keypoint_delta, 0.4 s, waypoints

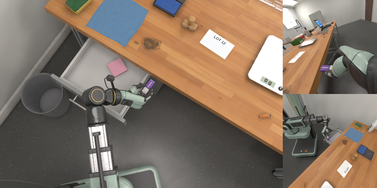R 13 1190 310, 48 61 63, 77 5 -64, 7, tips 15 33 124, 16 64 126, 7 45 62, -10 43 56. Camera 1491, -1 97 23, 100 1 0

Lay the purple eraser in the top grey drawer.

R431583543503503494493503503t502517494i502483495m500500500r500499501
